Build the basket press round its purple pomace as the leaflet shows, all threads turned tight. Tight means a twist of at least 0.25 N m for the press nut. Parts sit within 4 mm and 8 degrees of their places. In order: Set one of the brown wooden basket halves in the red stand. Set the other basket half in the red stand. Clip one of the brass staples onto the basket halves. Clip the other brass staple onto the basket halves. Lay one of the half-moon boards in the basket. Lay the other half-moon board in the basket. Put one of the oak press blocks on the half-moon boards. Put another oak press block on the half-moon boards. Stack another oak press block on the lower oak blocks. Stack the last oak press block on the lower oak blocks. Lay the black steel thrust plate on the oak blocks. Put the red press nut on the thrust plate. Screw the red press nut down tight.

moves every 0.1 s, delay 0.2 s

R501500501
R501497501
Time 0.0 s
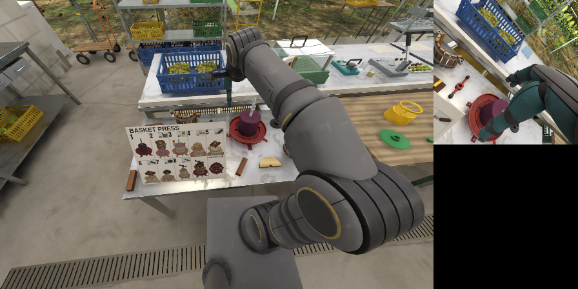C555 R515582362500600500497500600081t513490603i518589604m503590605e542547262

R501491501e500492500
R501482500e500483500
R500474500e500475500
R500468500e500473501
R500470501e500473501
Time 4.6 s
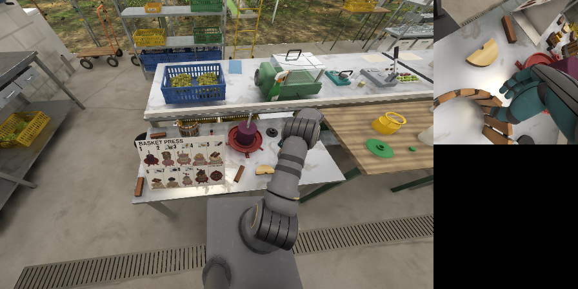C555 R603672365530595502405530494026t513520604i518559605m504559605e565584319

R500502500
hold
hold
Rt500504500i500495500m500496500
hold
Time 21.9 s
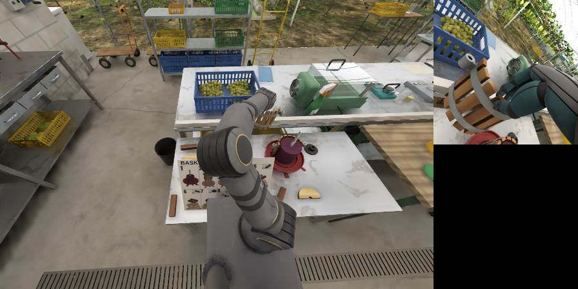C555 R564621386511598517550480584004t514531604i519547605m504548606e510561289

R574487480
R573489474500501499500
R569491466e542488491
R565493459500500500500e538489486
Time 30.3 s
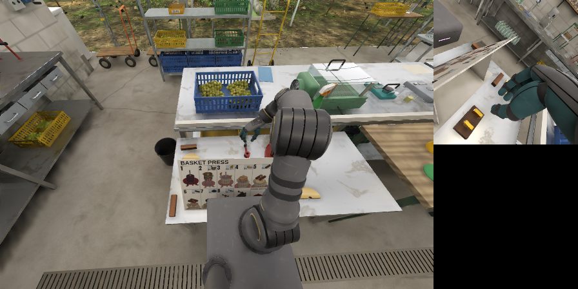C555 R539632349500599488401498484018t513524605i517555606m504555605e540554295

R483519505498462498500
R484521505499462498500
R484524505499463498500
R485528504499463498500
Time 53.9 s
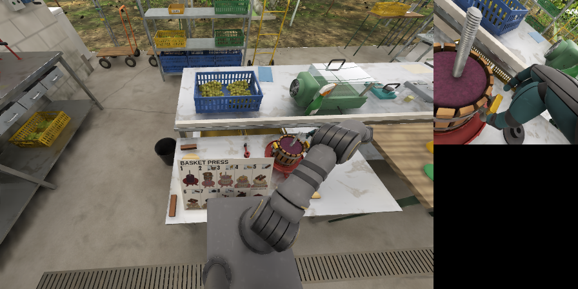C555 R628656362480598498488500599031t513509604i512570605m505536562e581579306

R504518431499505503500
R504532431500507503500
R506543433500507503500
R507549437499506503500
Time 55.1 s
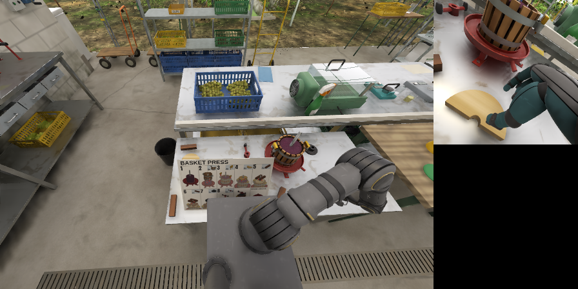C555 R632688310472596500498500600031t513509604i512570605m505536562e596586291

hold
hold
R500505501t500497500i500503500
R500510501t500491500i500509500
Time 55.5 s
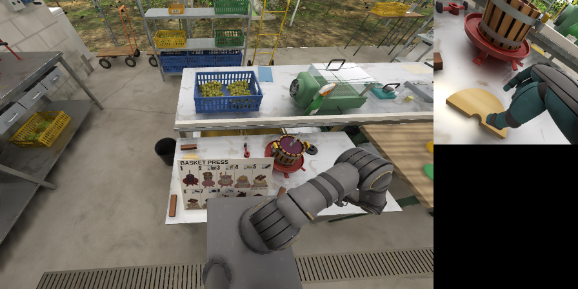C555 R632688310472596500498500600031t513509604i512570605m505536562e596587291

R500515501t500490500i500510500
R500515501
R500516501
R500515501
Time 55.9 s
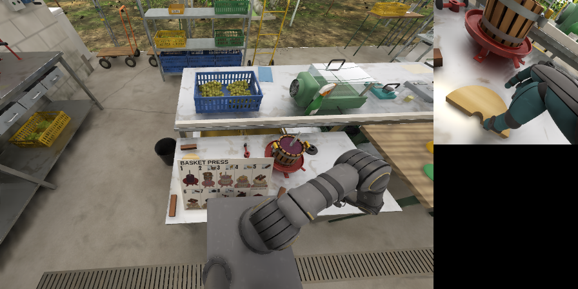C555 R632692310472596500498500600044t512501605i512578606m505536562e597589291

R499516500
R500514500
R499511500
R500505501
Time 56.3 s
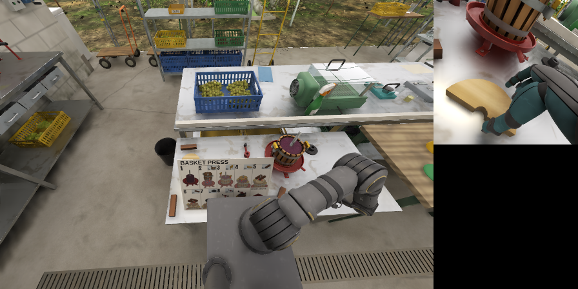C555 R632697310472596500498500600047t513499604i512580606m505536562e598593291

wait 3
Rt500505500i500496500
hold
Rt500505500i500496500
Rt500505500i500496500
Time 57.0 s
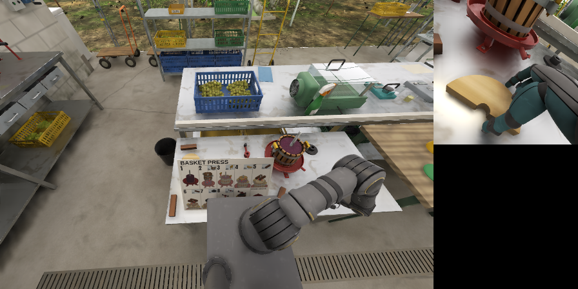C555 R632699310472596500498500600046t513499604i512579606m505536562e599595291

Rt500505500i500496500
Ri500496500
Rt500504500i500496500
Rt500502500i500498500
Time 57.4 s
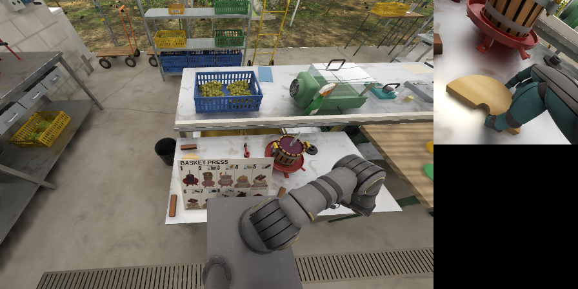C555 R632699310472596500498500600036t513506604i512573606m505536562e599595291

Rt501509500i501491500m500500499
Rt501516499i501484499m500500497
R500492500t501519498i502481498
R500479501t501520497i502480497m500500497
R501461507m500500497
R502445517
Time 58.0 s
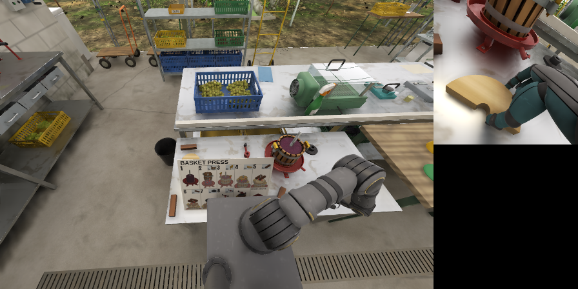C555 R632699310472596500498500600033t513508605i513571606m505536560e599595291

R504437529m500500497
R506437541
R507443551500501501500e478479514
R508448559m500500498
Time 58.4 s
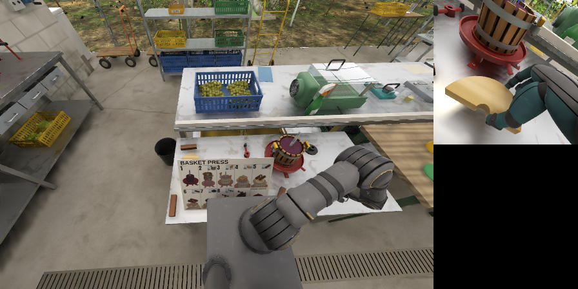C555 R633683315473596500498500600033t513508604i513571605m505537556e594583292

R508453563500502500500
R507457567500502500500
R504461568500503500500
R500465570500503500500t502520497m500501499
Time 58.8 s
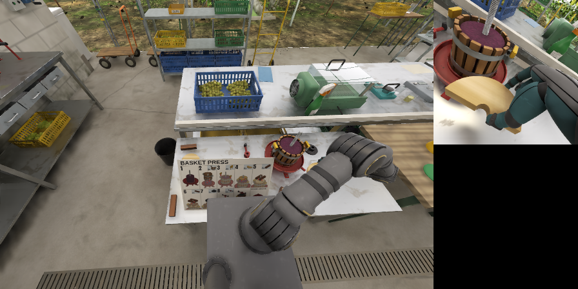C555 R636664333472596500499500600033t513508604i513571605m505537554e587578297

R491470570501505500500
R481478569501507500500
R469488563501508500500
R458498555500508500500e470493520
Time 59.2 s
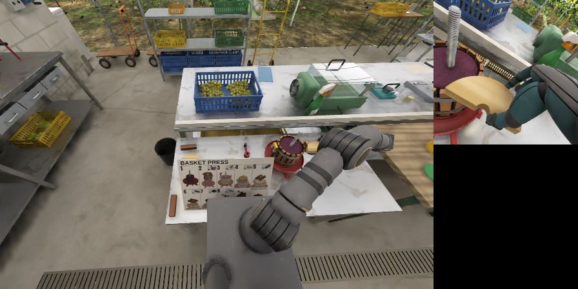C555 R636651357472596500503501600033t513509604i513571605m505537553e584580303

R454504539
R456508520500499500500
R463508500501492500500
R470509485501486500500
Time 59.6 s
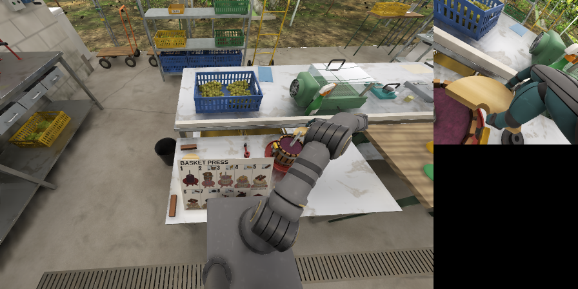C555 R624649377472596503511501599033t513509604i513571605m505538553e575578309

R478507481500486500500
hold
R495501494500496500500
hold
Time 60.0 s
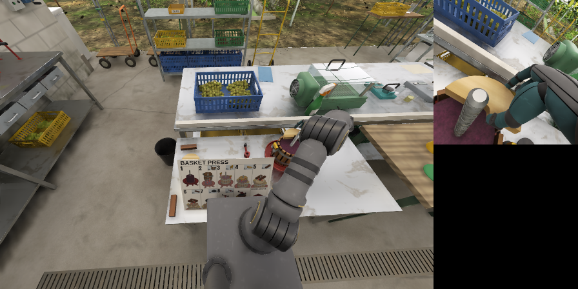C555 R612652375472596500499500600033t513509604i513571605m505538553e571574308

R500499500
hold
hold
hold
R501500500
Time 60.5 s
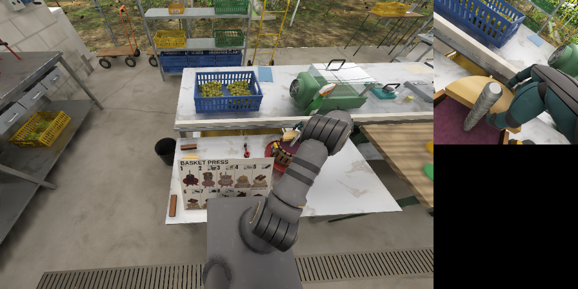C555 R611653374472596499496500600033t513509604i513571605m505538553e571573308

hold
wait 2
R498507495499502502500
R497515491499503504500
R497520491499503504500
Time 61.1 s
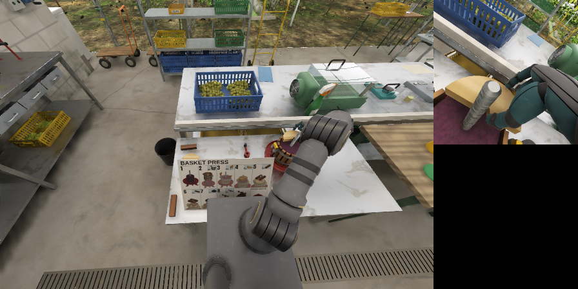C555 R612653374472596499496500600033t513509604i513571605m505538553e571573308

R498518495499502503500
R499512498
hold
hold
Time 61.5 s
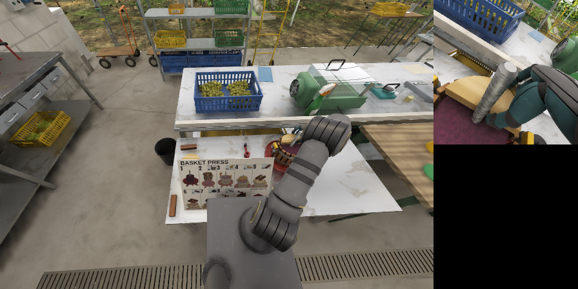C555 R610658371468595499499501600033t513509604i513571605m505538553e573575308

hold
Rt502515499i500485499
Rt501505500i500495500
Rt500499500i500501500
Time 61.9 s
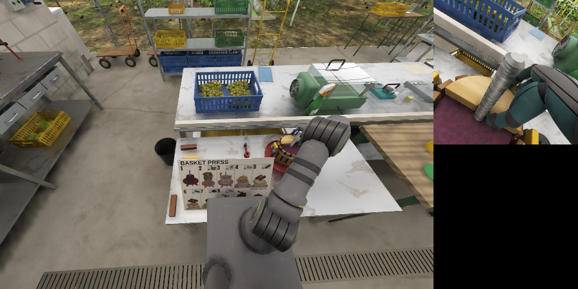C555 R610660371468595499499501600033t513509604i513571605m505538553e573575308

Ri501501500
Rt500499500i501502500
Rt499498500i500502500
Rt500493500i500505500m500500501
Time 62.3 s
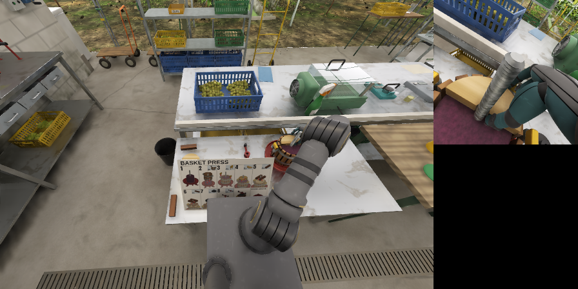C555 R610660371468595499499501600036t513507604i513573605m505538553e573575308

Rt500495500m500499505
Ri500502500m500500505
Rm500500505
Rm500500505
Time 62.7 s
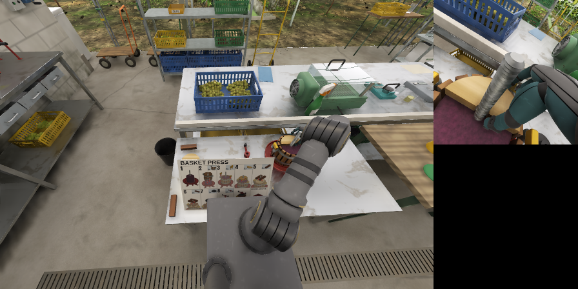C555 R610660371468595499499501600043t513502605i513577605m505537554e573575308

hold
Rm500500503
hold
Rm500500501
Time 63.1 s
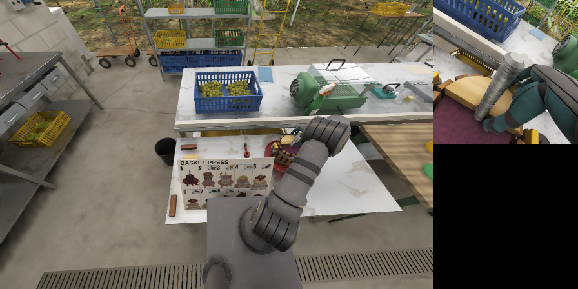C555 R610660371468595499499501600044t513501604i513577605m505537561e573575308

hold
R500497500t499498500i499503500
R504486500
R509471501
R512450503500501499500t500499500
R511436505500502498500
